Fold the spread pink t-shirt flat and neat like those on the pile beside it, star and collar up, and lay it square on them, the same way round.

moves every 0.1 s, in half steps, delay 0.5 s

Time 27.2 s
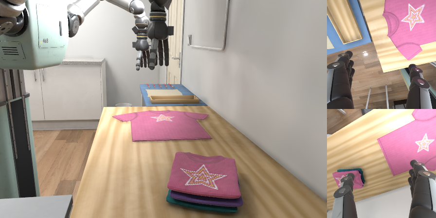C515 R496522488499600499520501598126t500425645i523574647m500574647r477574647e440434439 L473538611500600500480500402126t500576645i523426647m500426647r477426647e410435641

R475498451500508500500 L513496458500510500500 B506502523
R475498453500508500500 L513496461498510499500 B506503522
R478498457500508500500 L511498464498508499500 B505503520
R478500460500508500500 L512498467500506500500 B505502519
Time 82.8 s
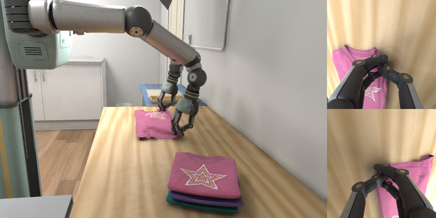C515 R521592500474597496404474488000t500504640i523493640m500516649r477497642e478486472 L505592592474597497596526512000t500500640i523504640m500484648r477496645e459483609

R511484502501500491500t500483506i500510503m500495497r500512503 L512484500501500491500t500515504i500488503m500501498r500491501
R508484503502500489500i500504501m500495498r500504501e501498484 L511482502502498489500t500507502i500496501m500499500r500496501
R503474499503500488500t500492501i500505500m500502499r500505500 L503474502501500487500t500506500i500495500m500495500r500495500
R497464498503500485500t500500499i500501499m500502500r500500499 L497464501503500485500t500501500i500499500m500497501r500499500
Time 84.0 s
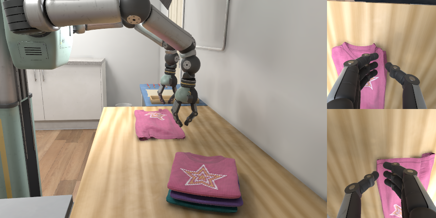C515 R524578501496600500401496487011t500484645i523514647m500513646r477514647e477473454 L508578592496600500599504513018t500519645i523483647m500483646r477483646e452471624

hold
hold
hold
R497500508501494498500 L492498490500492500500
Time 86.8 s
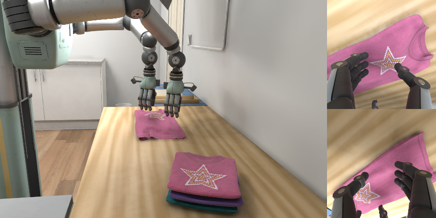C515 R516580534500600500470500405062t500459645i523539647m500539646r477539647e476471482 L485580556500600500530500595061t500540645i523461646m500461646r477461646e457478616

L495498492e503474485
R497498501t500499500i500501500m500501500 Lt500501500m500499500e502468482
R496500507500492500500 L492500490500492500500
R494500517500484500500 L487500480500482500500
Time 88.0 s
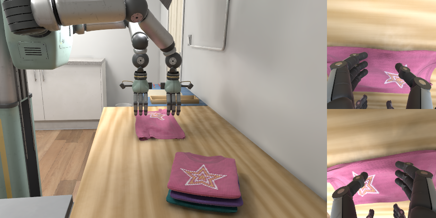C515 R514582547500600500512500401064t500458645i523540647m500540646r477540647e474473492 L476582542500600500488500599064t500542645i523460646m500460646r477460646e460476606

R498498499
L501498498
hold
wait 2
R500510500e501528506 L496512500
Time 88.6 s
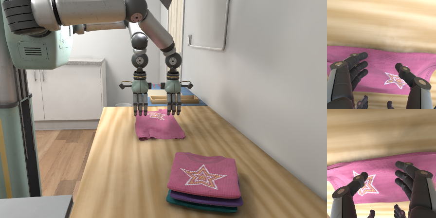C515 R514582547500600500513500401064t500458645i523540647m500540646r477540647e474473492 L476582542500600500487500599064t500542645i523460646m500460646r477460646e460476606

R501522498498500499500e503540507 L496524500
R502528497e501536510 L498528499
R503526499e496532514 L498526499
R503526499e496534514 L496526500
R501524498498500499500e496536514 L496524500
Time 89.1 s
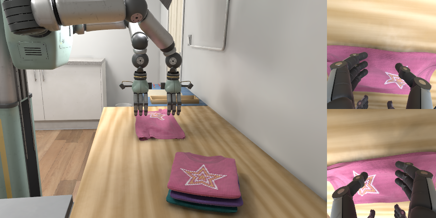C515 R514582547500600500513500401064t500458645i523540647m500540646r477540647e474475492 L476582542500600500487500599064t500542645i523460646m500460646r477460646e460476605

R497516498 L496516500
R498502499
hold
hold
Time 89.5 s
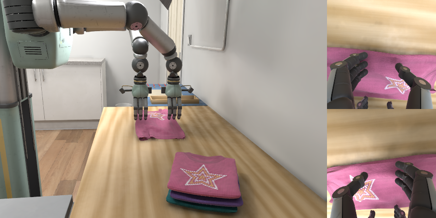C515 R515588547500600500513500401064t500458645i523540647m500540646r477540647e474482494 L476588542500600500487500599064t500542645i523460646m500460646r477460646e461479604

L498500499
R497502498 L498502499
R498504499 L498504499
R498506499 L498506499
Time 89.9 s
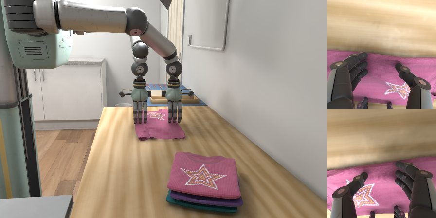C515 R515591547501600499513499401064t500458645i523540647m500540646r477540647e474485495 L476591542500600500487500599064t500542645i523460646m500460646r477460646e461481604

R497506498 L498506499
R497506498 L498504499
R497504498 L498504499
R498504499 L498504499
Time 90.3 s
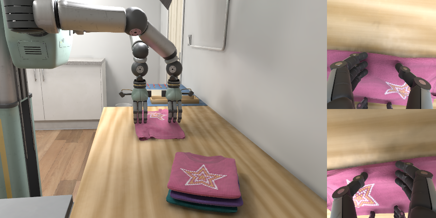C515 R515592547501600499513499401064t500458645i523540647m500540646r477540647e473485495 L476592542500600500487500599064t500542645i523460646m500460646r477460646e461482604

R498504499 L498504499
R497506498 L498506499
R497506498 L498506499r500499500
R498504499r500501500
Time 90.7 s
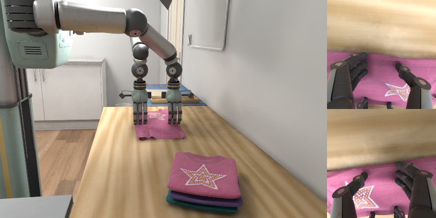C515 R515593547501600499513499401064t500458645i523540647m500540646r477540647e473486495 L476593542500600500487500599064t500542645i523460646m500460646r477460646e461483604

R498506499 L497504501
Lm500499501r500499501
Rt500499500 L498506499
Lr500499501
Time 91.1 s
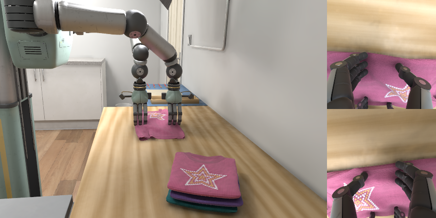C515 R515595547501600499513499401064t500458645i523540647m500540646r477540646e473487496 L476594542500600500487500599064t500542645i523460646m500460646r477460646e461484604

R497506498r500501501
Lr500498500
Lm500498500
Rt500498500
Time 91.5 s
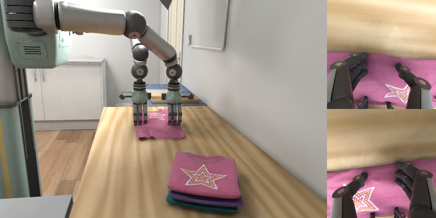C515 R515595547501600499513499401064t500458645i523540647m500540646r477540646e473488496 L476594542501600499487501599064t500543645i523460646m500460647r477460647e461484604

Lr500497500
Lm500498501r500497501
L497504501
R497506498500500500500t500501500i500499500m500499500r500499501 L498504499499500502500t500498500i500501500m500500501r500500501
Rt500504500i500498500m500498500r500498500 Lt500496500i500502500m500502500r500502500
Rt500508499i500496500m500496500r500496500 Lt500492500i500504500m500504500r500504500
Rt500511499i500495500m500494500r500494500 Lt500489499i500506500m500506500r500506500
Rt500512499i500494500m500494500r500493500 Lt500488498i500507499m500507499r500507499
R498504499t500511499i500493500m500493500r500491500 Lt500489498i500507499m500508499r500508499
Lt500493499r500507499
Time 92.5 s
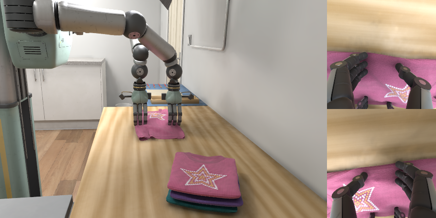C515 R515595547500600498513498401064t500458645i523540647m500540646r477540646e473488497 L476594542500600498487502599064t500542645i523460646m500460647r477460647e461484605

R496506500t500504500i500495500m500495500r500493500 Lt500497500i500503500m500505500r500505500
Rt500501500m500496500 L496506502i500502501
Lt500501501
Rt500499501i500498500r500496501
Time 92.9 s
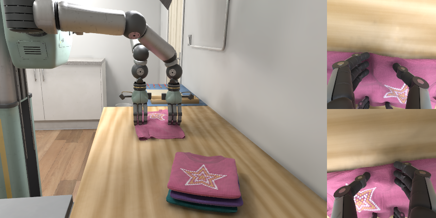C515 R515595547500600498513498401049t500467644i523535647m500535646r477537646e473488497 L476594542500600498487502599050t500532644i523467646m500465646r477465646e461484604

hold
Lt500501501m500501501
R497506501t500498501i500501500m500501500r500499500 Lt500502501i500499500r500501501
Rt500496500i500503500m500503500r500501500 Lt500504501i500498500m500499501r500499501
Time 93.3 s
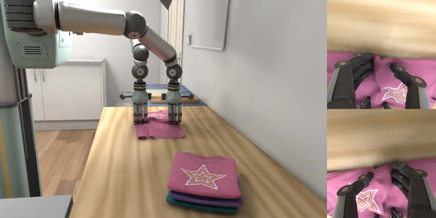C515 R515595547500600498513498401039t500472644i523528647m500529646r477530646e473488497 L476594542500600498487502599042t500529644i523471646m500469646r477469646e461484605

Rt500494500i500504500m500504500r500503500 Lt500505501i500496500m500498500r500498500
Lt500505501i500497500r500498500
Rt500494501m500503501 Lt500506501m500498500
Rt500498501i500499500m500500501r500499501 L497504501t500503501i500501500m500500501r500500501
Rt500502500i500498500m500499500 Lt500503501r500501501
Rt500506499i500496499m500497499r500497500 L497506501t500501500i500501500r500500501
Rt500509498i500495499m500496499r500496499 Lt500496500i500502500m500501500r500502500
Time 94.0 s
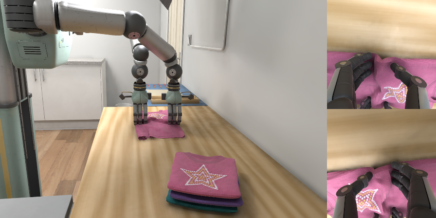C515 R515595547500600498513498401045t500468644i523532647m500531646r477532646e473488497 L476594542500600498487502599044t500531644i523468646m500469646r477468646e461484605

Rt500510498i500495499m500495499r500495499 Lt500491498i500504499m500503499r500503499
Rt500512497i500494499m500493499r500493499 Lt500486497i500506499m500506499r500506499
Rt500511498i500494499m500493499r500493500 Lt500484496i500508499m500508499r500508499
Rt500509498i500494499m500493499r500493500 Lt500487497i500507499m500508499r500509499
R497506498t500504500i500496500m500496500 Li500506499m500507499
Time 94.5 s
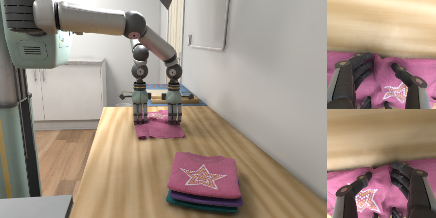C515 R515595547500600498513498401041t500471644i523529646m500530646r477530646e473488497 L476594542500600499487502599045t500532645i523469646m500469647r477469647e461484604

Rt500500501r500497501 Lt500498500i500504500m500504500r500505500
Rt500497502m500499501 Lt500501502i500502501
Rt500497502i500500501m500500501 L497506501t500503502i500500501m500501501r500501501
Rt500497502i500501501r500500501 Lt500503502
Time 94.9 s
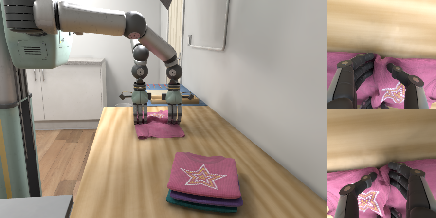C515 R515595547500600498513498401021t500483641i523521645m500522645r477523645e473488497 L476594542500600498487502599022t500516641i523477645m500476645r477476645e461484605

Rt500497502 Lt500503502
Rr500500501 Lm500500501
Rt500496501i500501500m500501500 Lt500504502i500499501m500499501r500499501
Rt500494501i500503500m500503500r500502501 Lt500507502i500497501m500497501r500497501
Rt500493501i500504501m500503501 L498506503t500508501i500496500m500496501
R497506501t500493501m500503501 Lt500509501i500497500r500496501
Rt500493501m500503501r500503501 Lt500508501m500496501
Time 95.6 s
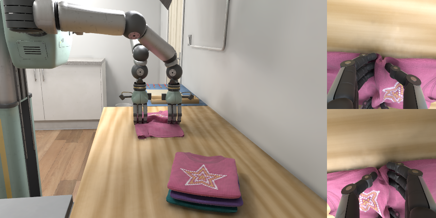C515 R515595547500600498513498401022t500481644i523521646m500521646r477522645e473488497 L476594542501600498487502599020t500518643i523479646m500479646r477479646e461484604

Rt500497501i500499500m500500501r500501501 L497506501t500505501i500501500m500498501r500498501
Rt500500501r500501501 Lt500499501i500501500m500499501r500499501
R497506498t500506499i500496499m500497499r500499500 L497504501t500494499i500503499m500502500r500502500
Rt500510497i500494498m500495498r500496499 Lt500490497i500504499m500504499r500504499
Rt500513496i500493498m500493498r500494499 L497506501t500488496i500506499m500506499r500506499
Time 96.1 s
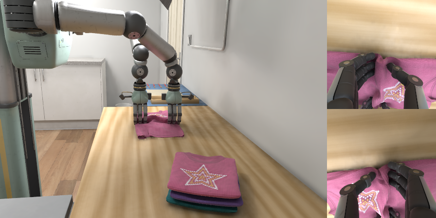C515 R515595547500600498513498401030t500476644i523524647m500523646r477524646e473488497 L476594542500600499487502599028t500524644i523476646m500477646r477477646e461484604

Rt500512496i500493498m500493498r500493499 Lt500488497i500506499m500506499r500507499
Ri500495499m500495499 L497504501t500492498i500505499m500505499
Rt500504499i500497500m500497500 Lt500496500m500503500
Rt500499502i500499501m500499501r500499501 L497506501t500501501i500501500r500502500
R498506499t500496502i500501501m500500501 Lt500503502i500499501m500501501r500500501
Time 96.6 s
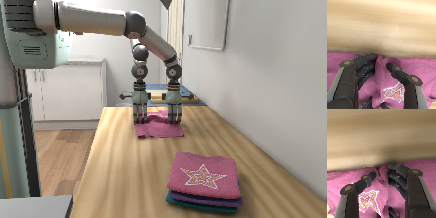C515 R515595547500600498513498401018t500483642i523518645m500519645r477521645e473488497 L476594542500600498487502599018t500517642i523480645m500480645r477480645e461484604

Rt500495503m500501501r500501502 Lt500504502
Ri500501501 Lt500504502m500500501
Rt500497502i500502501 Li500499501r500499501
Rt500497502m500502501 Lt500503502m500499501
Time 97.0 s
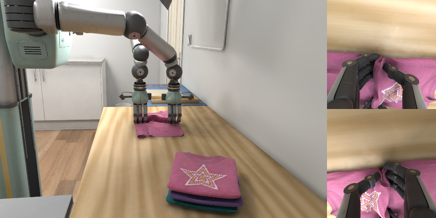C515 R515595547500600498513498401008t500490641i523514645m500515645r477517644e473488497 L476594542500600498487502599010t500511641i523485645m500483645r477484645e461484604

Rt500496502i500501501r500502502 Lt500504502
Ri500502501m500503501r500503502 Lt500502501
Rt500501500i500499500m500500501r500501501 Lt500498499i500502499m500501500r500501500
R497506498t500504499i500497499m500498500r500499500 Lt500495499i500503499m500502500r500502500
Rt500507498i500496499m500496499r500498500 Lt500494498i500504499m500503500r500503500
Rt500511495i500494498m500494498r500495499 Lt500490497i500505499m500505499r500505499
Rt500511495i500494498m500494498r500494499 L496506502t500489495i500506498m500506498r500506498
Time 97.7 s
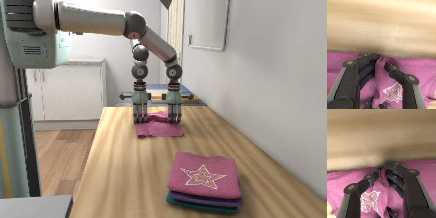C515 R515595547500600498513498401013t500485643i523516646m500516646r477517645e473488497 L476594542500600498487502599013t500514643i523483646m500484646r477484646e461484604

Ri500495498 Lt500490496m500507498r500506498
Rt500507498i500496499m500494499r500496500 Li500504499r500506499
R497506501
hold
Rt500507497i500498500m500492498r500497500 Lt500492497m500507499
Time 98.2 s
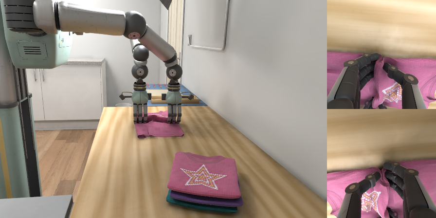C515 R515595547500600498513498401004t500492641i523511645m500513645r477514644e473488497 L476594542500600498487502599007t500510642i523487645m500485645r477486645e461484604

Ri500498500 Li500503499
Rt500507497i500498500 Lt500491496m500508498
Rt500508497 Lr500505499
Ri500498500r500497500 Li500503499
